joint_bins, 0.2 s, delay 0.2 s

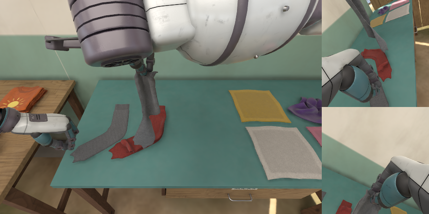R joints 123 24 -86 133 51 -113 107, 569 45 1227, 34 -5 -94, 93 -15 34, 0, tips 20 48 154, 31 63 155, 6 61 154. L joints 54 92 -48 133 93 -41 -19, 470 317 985, 0 0 -100, -58 82 0, 0, tips 20 -51 152, 31 -65 154, 6 -64 154. Torso joints 492. Base. Head 0 46. Camera 189 -3 1460, 70 0 -72, 0 -100 0

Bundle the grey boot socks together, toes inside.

128 128 128 128 128 128 128 0 128 128 128 128 128 128 128 128 128 128 128 128 128 128 128 128 0 128 128 128 128 128 128 128 128 128 128 128 151 128 128 128
